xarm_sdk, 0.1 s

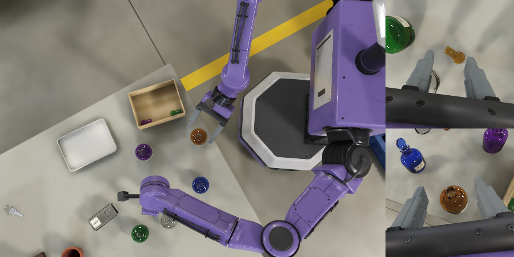R 460 182 89, 41 71 -57, 87 -50 0, 72. L 597 416 41, 12 20 -97, -12 -97 -22, 47. Camera 470 323 1265, 1 -12 -99, -100 -8 -1
right.set_servo_cartesian([459.8, 182.1, 88.6, -179.5, -54.9, 59.6])
right.set_gripper_position(647)
left.set_servo_cartesian([596.7, 416.3, 40.6, -167.3, -5.3, -8.3])
left.set_gripper_position(429)

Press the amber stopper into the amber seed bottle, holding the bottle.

right.set_servo_cartesian([459.9, 182.1, 88.8, -179.6, -55.0, 59.6])
left.set_servo_cartesian([596.7, 412.6, 41.1, -161.1, -14.8, 6.4])
left.set_gripper_position(406)
